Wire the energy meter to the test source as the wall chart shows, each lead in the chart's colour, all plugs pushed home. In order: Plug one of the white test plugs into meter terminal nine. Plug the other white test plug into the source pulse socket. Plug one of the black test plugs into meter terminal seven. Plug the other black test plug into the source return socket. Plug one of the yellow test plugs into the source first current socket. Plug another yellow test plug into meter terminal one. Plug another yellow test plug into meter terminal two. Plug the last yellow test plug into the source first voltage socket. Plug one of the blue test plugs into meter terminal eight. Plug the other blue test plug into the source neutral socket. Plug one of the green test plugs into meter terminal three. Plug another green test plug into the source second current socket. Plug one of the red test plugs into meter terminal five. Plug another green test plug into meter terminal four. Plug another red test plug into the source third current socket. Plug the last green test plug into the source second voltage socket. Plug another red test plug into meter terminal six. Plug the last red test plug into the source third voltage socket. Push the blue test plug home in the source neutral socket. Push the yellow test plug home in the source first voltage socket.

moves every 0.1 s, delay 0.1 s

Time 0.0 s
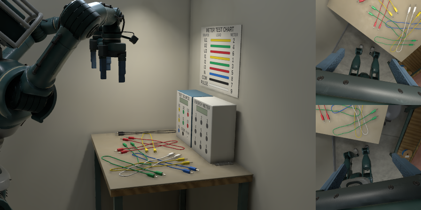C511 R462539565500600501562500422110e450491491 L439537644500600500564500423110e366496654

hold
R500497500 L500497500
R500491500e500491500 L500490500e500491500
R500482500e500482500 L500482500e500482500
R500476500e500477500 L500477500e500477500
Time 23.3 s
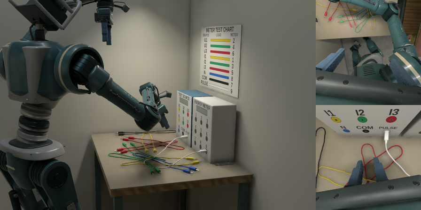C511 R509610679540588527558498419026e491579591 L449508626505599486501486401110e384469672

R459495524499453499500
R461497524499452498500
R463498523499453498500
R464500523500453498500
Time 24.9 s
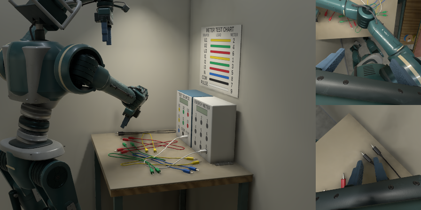C511 R457619715458588523529489595026e475566626 L449508626505599486501486401110e384469672

R500500500500500500500
hold
R500501500500500500509
R499506500
R497513500500499501500
R495518501
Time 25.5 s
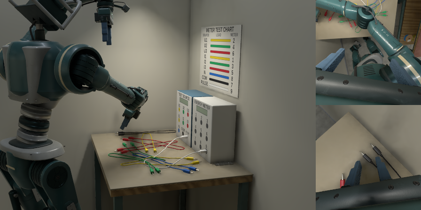C511 R456621715458588523529489595035e474566627 L449508626505599486501486401110e384469672

R494520502501499501500
R494518501501499501500
R496514501
R497509501
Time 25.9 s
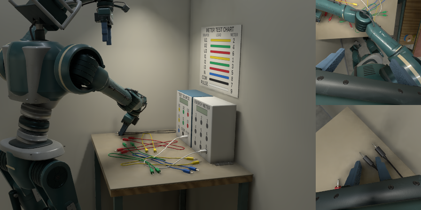C511 R454628715456587523528488595035e470568628 L449508626505599486501486401110e384469672

R499505500
R499505500500500500500
R499505500500500500465
hold
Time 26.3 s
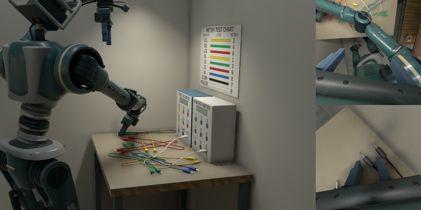C511 R454630715455586523527488595035e469568629 L449508626505599486501486401110e384469672

hold
R500504503
hold
hold
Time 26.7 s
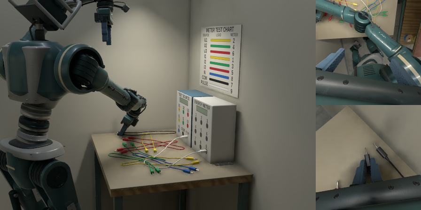C511 R453630715455586523527489596011e468568629 L449508626505599486501486401110e384469672

hold
hold
R501496500
R502487498
R508473491
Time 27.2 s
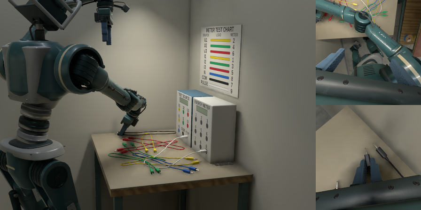C511 R453630715456587523527488596011e469568629 L449508626505599486501486401110e384470672

R515463482500501500500e533498477
R523464473499510501500e541502463
R527471467499519501500e540507453
R530478463498529502500e536510445
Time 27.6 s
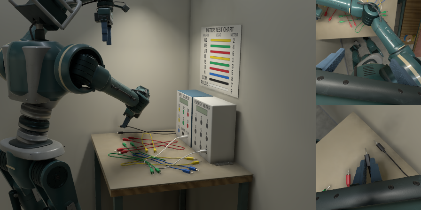C511 R458618710457587525530488595011e482569618 L449508626505599486501486401110e384469672

R534482460498540502500
R535488459498546502500
R534491461498548503500
R532494464499548503500
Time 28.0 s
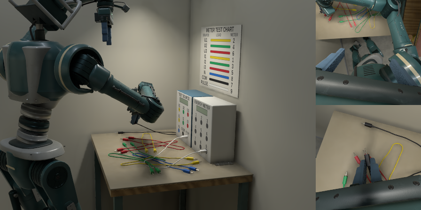C511 R472609694472587541572490569011e496573593 L449508626505599486501486401110e384469672

R533497464499549503500
R533499465499548503500
R535501466500549503500
R536503466500549502500
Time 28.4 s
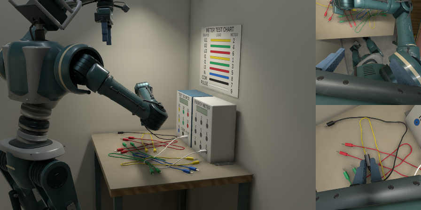C511 R488607676507587549600495496011e498575576 L449508626505599486501486401110e384469672

R538505465500549502500
R541507465501549502500
R545510463502549501500
R548514464501543501500
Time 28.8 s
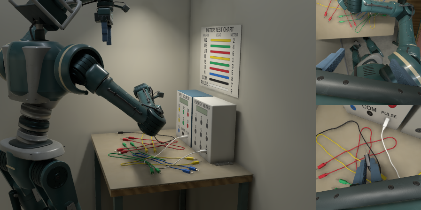C511 R502608662533587537578497437011e496579569 L449508626505599486501486401110e384469672

R551518467501534501500
R548520474501522500500
R541520484
R530517493500502500500
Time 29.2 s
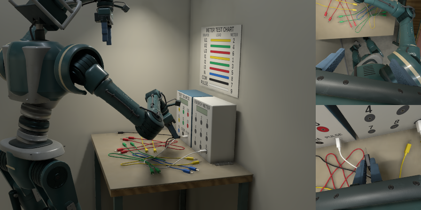C511 R523615648547587515530500405011e494580564 L449508626505599486501486401110e384469672

R519511499
R509506501
R503503501
hold
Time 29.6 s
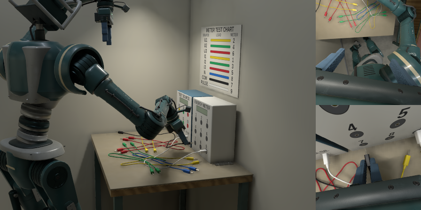C511 R535621645548587513526500403011e494580564 L449508626505599486501486401110e384469672

hold
hold
hold
hold
